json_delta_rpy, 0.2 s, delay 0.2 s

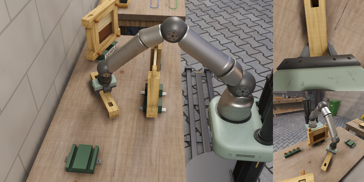R 666 -111 22, 16 -31 -94, -88 -47 0, 50. Base. Camera 394 1011 1006, 7 -76 -65, -100 -9 0

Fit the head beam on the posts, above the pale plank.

{"arm": {"position": {"x": -0.6, "y": -0.4, "z": 24.1}, "grip": 0.36}}
